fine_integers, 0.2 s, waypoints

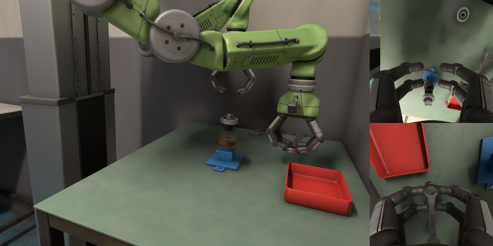R 498 2 45, 0 0 -100, -95 30 0, 19, tips 18 -18 130, 18 17 130, -18 13 129, -18 -13 129. L 329 131 161, 0 0 -100, 99 10 0, 28, tips 18 22 130, 18 -21 130, -18 -21 130, -18 21 130. Base. Camera 373 -645 260, -22 94 -25, 97 24 3
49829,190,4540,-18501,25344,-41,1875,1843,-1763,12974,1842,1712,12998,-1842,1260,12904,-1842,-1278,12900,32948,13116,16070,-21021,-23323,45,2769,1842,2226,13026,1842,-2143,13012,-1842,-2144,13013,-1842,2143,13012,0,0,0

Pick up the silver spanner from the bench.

47302,-3838,7136,-19499,24592,-29,427,1842,-89,11869,1842,-1035,11083,-1842,-1241,11151,-1842,1178,11139,32907,13057,16089,-21018,-23322,19,2777,1842,2170,12952,1842,-2171,13024,-1842,-2171,13025,-1842,2170,13025,9,-1,0
